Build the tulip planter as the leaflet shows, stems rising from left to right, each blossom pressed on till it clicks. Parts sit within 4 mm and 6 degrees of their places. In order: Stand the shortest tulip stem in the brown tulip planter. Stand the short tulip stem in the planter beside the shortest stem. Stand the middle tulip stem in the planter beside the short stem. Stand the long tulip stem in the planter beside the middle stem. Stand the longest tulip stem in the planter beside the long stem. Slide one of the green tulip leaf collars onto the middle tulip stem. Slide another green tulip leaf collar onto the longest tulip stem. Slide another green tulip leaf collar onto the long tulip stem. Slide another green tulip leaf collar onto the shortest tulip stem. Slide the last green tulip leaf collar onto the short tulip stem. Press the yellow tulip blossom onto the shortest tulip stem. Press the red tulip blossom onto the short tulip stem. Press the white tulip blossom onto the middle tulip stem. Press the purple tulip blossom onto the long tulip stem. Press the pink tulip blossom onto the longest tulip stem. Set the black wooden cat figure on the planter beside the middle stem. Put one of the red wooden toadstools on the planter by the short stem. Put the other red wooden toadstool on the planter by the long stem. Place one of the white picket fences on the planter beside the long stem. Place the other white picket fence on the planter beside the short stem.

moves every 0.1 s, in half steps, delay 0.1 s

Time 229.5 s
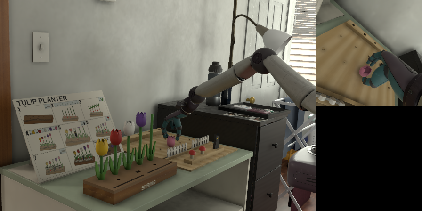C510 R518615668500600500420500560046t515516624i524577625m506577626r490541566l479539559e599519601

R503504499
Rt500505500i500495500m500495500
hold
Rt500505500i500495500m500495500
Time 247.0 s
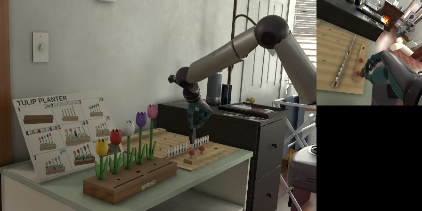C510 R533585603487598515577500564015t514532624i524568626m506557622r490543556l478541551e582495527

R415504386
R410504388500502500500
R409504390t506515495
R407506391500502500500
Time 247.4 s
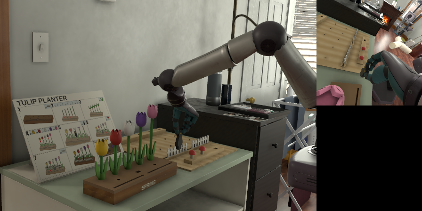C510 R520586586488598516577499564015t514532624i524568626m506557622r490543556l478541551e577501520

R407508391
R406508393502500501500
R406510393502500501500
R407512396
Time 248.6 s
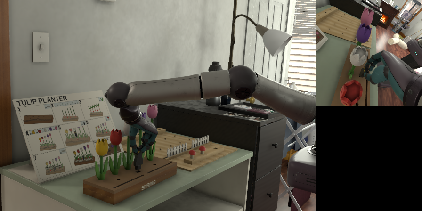C510 R488594551489598518578497562015t516532624i524568626m506557622r490543556l478541551e561530516

hold
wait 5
R504496501
hold
Rt503515496i498483495
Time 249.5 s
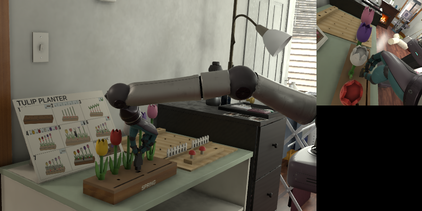C510 R488594551489598518578498562015t516532624i524568626m506557622r490543556l478541551e561530516

hold
hold
hold
R504500499497498501500
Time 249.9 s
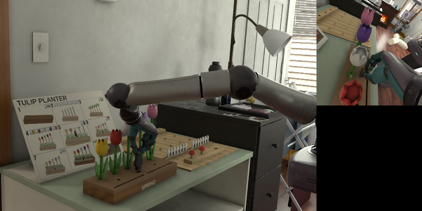C510 R488594551489598518578498562015t515532624i525567626m506557622r490543556l478541551e561530516

R504504499496496501500
R505506498
R504504499496496499500
R504502499
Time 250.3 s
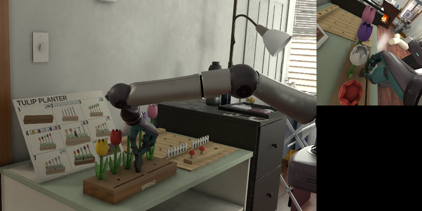C510 R488595551489598516577499564015t515532624i525567626m506557622r490543556l478541551e561529516

hold
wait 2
R502498501
R500498500
hold
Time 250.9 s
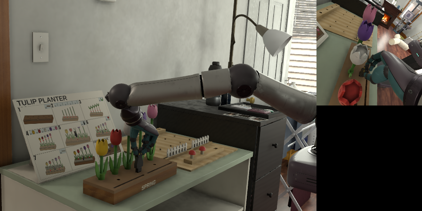C510 R488595551489598515576499564015t515532624i525567626m506557622r490543556l478541551e561529516

R502500501
R502502501
R504504499t505516495i496483494
hold
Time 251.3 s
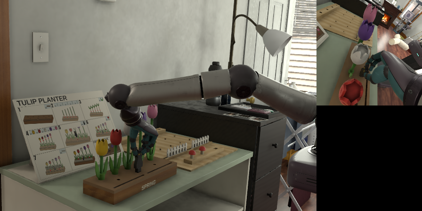C510 R488596551489598515576499564016t515532624i524567626m506557622r490543556l478541551e561530516

hold
hold
hold
R503498503500494500500
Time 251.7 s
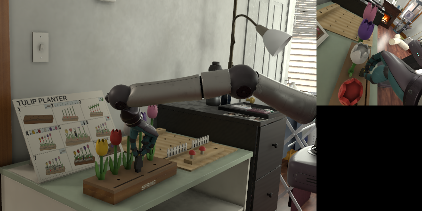C510 R488596551489598515576499565016t516531624i523567626m506557622r490543556l478541551e561529516

R503498503500488500500
hold
R504500501
R502502501t503516495i499484495
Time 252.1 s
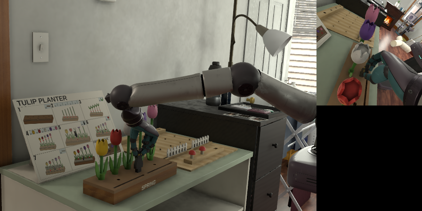C510 R488596551488598514573499568016t517531625i523567626m506557622r490543556l478541551e562528515

R502504501
hold
hold
R504498499
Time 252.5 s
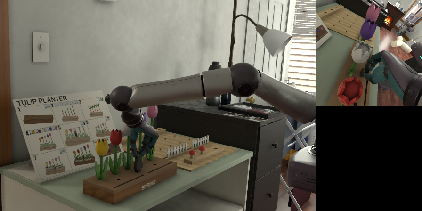C510 R488597551488598514573499568016t516531624i524567626m506557622r490543556l478541551e562528515

hold
hold
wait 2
R504500501
R504504499
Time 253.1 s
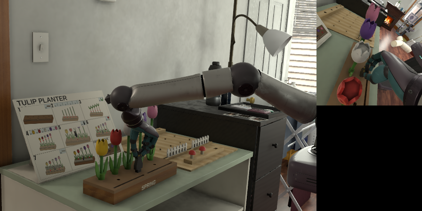C510 R488597551488598514573499568016t516531624i524567626m506557622r490543556l478541551e562528515

R504508499
R504510499
R502510501t502516495
R502510501
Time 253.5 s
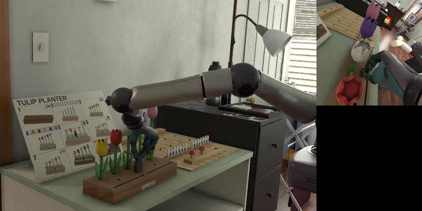C510 R488599551488598514573499568016t515531624i524567626m506557622r490543556l478541551e562528515

R502508501
hold
hold
Rt503511497i498488497
Rt501503499i499497499
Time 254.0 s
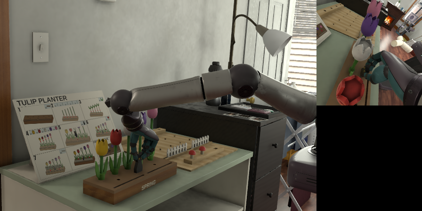C510 R488599551488598514573499568016t515531624i524567626m506557622r490543556l478541551e562529515

Rt500499500i500501500m500501500
Rt500497500i500503500m500504500
Rt500494500i500505500m500507501
Rt500491500i500506500m500510502r500498503l500499504
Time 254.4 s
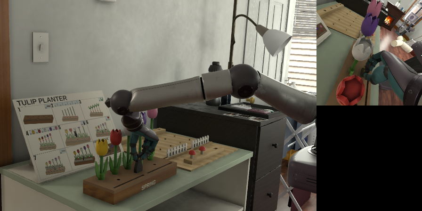C510 R488600551488598514573499568021t515529624i524570626m506559622r490543556l478541551e562529515

Rt500494500i500503500m500509503r500498506l500499503
Ri500498500m500507502r500499505l501498506
R504492501r500500503
R508478507499498502500r500500502l500500503
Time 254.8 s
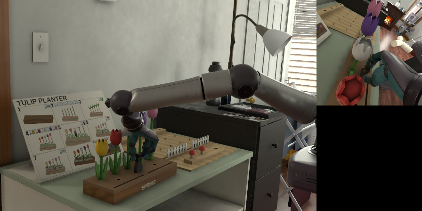C510 R488600551488598514573499568034t515522624i524573626m506570625r490541561l479539556e562529515

R517464519499496502500t500499500i499501499m500502500r500500502l500500502
R535454546501490503500r500500502
R553456572501484503500i500501500r500500502
R569464594503478503500r500500502
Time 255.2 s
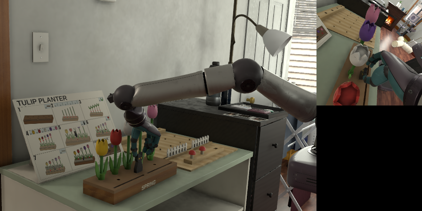C510 R491594555487598514570500571038t514519625i523573625m506572625r490541564l478539559e566519514

R576478603501478503500
R580488604502478501500r500500501l500500501e551422518
R580494604502478501500e546432525
R582500605503478503500e544440526
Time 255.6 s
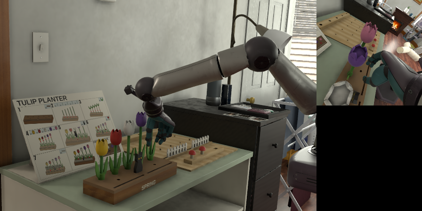C510 R503591572484598513561500579037t515521624i524573626m506572625r490541566l478539559e575505517

R582506605503480503500e539448527
R584512604503480503500
R583516601501480503500
R585522597501478503500
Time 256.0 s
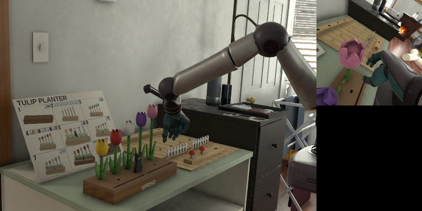C510 R518593592480597511549500587037t515521624i524573626m506572625r490541566l478539560e582496521

R587526596501476503500
R588534592503474503500
R584538587502474505500
R572542574501478504500
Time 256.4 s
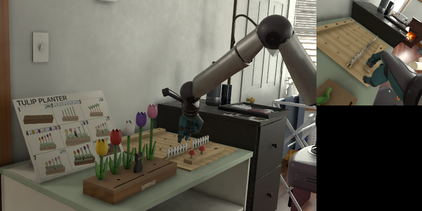C510 R530597606478597509537500593037t515521624i524573626m506572625r490541566l478539560e585493527

R555542555501484504500
R535536533499490502500
R518528515
R507518505
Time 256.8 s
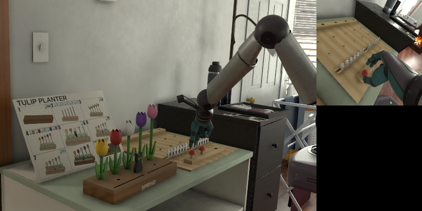C510 R539604615475597507528501596037t515521624i524573626m506572625r490541566l478539560e583494532

R502512501
hold
R502502501
hold
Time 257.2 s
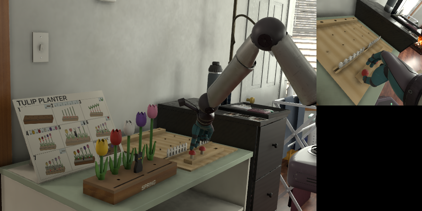C510 R539606615475597507528501596037t515521624i524573626m506572625r490541566l478539560e582495532

hold
hold
R503512499
R503524499
R502534501
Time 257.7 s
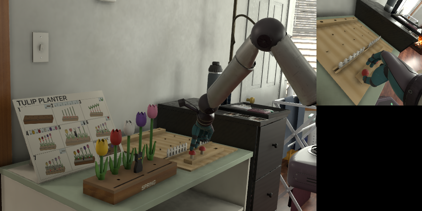C510 R539608615475597507528501596037t515521624i524573626m506572625r490541566l478539560e580496532

R502534501502500501500
R502524501
hold
R504502501500500500500
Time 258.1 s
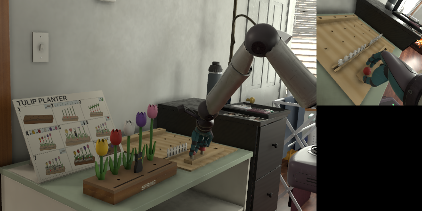C510 R539613615475596508528500596037t515521624i524573626m506572625r490541566l478539560e577500531

R504500501
Rt500505500i500494500m500495500
hold
Rt500505500i500494500m500495500
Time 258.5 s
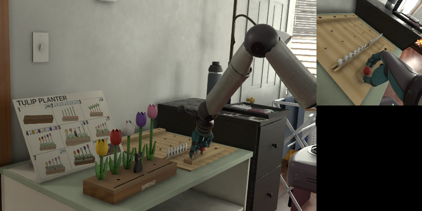C510 R539613615475597507528500596028t515525624i524568626m506568625r490541566l478539560e577500531

Rt500504500i500494500m500495500
Rt500504500i500494500m500495500
Rt500499500i500499500m500495500
Rt500502499i499498499m501500500
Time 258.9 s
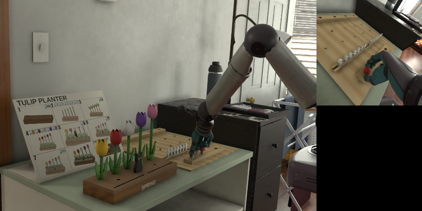C510 R539613615475597507528500596023t515526625i524564626m506564626r490541566l478539560e577500531

Rt501510498i499495499m500498499r500500499l501500499
Rt502516496i499492498m500496498r500500497l501500497
Rt502517496i499491498m499494498
R503498499i498490497m500493497r500500497l501500497
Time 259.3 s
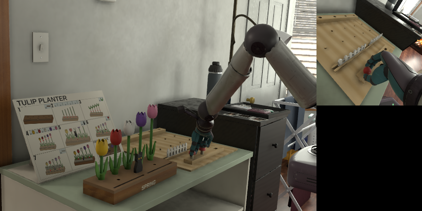C510 R539613615475597507528500596021t515528624i524564626m506564625r490540563l479539557e577500531

R503490499m500492497r500500497l501500497
R503480499t501516496
R502470501t501517495i498489497r499500497l500500498
R504468501l500500498
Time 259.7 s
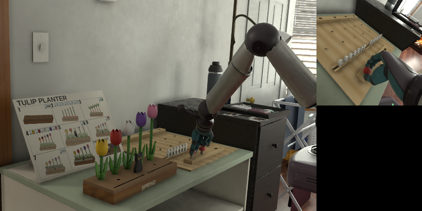C510 R539611615475597507528500596021t515528624i524563626m506563625r490540560l479539554e578498531

R502476501r500501497l500500498
Rt502518495l500501498
hold
Rr499501499
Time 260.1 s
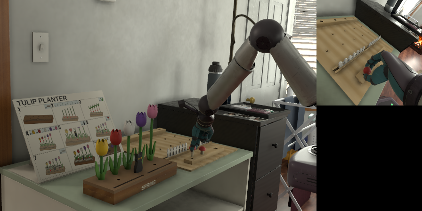C510 R539608615475597507528500596020t515528624i524563626m506563625r490542557l479540552e580496531

hold
Rr499501499l500501499
R498492493
R492480480
R477468458e524482481
R462462432
R448460408
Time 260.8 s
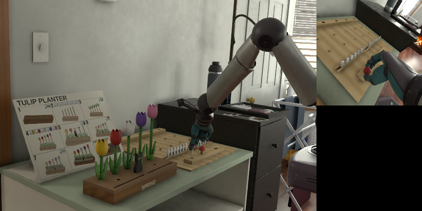C510 R536604609475597507528500596020t515528624i524563626m506563625r490542556l478541551e583494528

R441462395
R437464389
R437468389
R435468388
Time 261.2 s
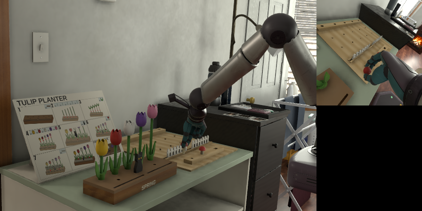C510 R525598591475596508528500596020t515528624i524563626m506563625r490542556l478541551e587492518

R435470388
R435470388500498500500
R435472388e500510470
R433474388
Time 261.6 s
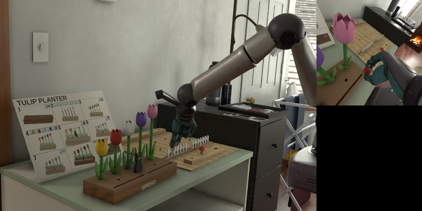C510 R514593572475597508528499596020t515528624i524563626m506563625r490542556l478541551e588494512

R433474390498498499500
R428480390498496499500
R423484393
R417492399
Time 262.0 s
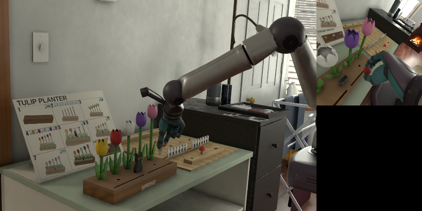C510 R503590556475597507527500596020t515528624i524563626m506563625r490542556l478541551e586498507

R410502407500498500500
R404516418
R398530428500496500500
R406542442
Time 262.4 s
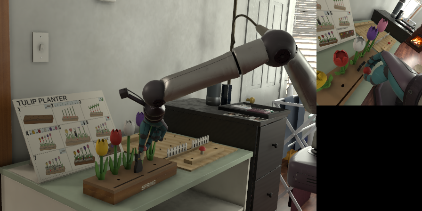C510 R485591538476597507525499597020t515528624i524563626m506563625r490542556l478541551e576511504

R426550457
R452550473
R477540488
R493526495
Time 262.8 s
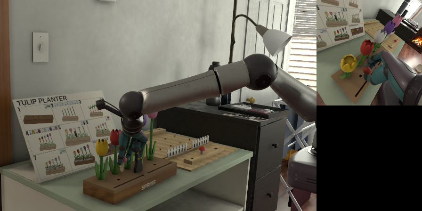C510 R474600533476597507525499597020t515528624i524563626m506563625r490542556l478541551e568524504

R500514500
R502508501
R502504501499500502500
hold
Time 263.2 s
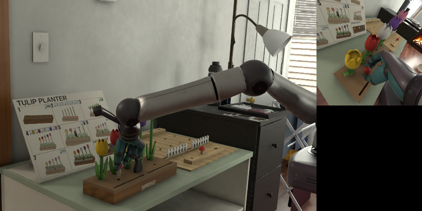C510 R474602532476597507524500597020t515528624i524563626m506563625r490542556l478541551e567525504

hold
hold
R504502501
R504506501
R504506501
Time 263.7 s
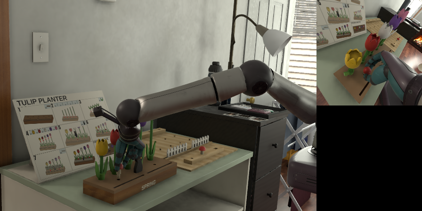C510 R474602532475597506524500597020t515528624i524563626m506563625r490542556l478541551e567525504

R502504501
R502504501
R502504501
hold
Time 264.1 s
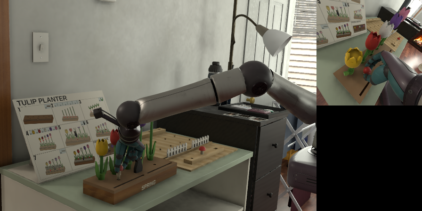C510 R474604533475597506524500597020t515528624i524563626m506563625r490542556l478541551e567526504

hold
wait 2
R504500499
R504502499t503518495m499493497r500501499
R503506499
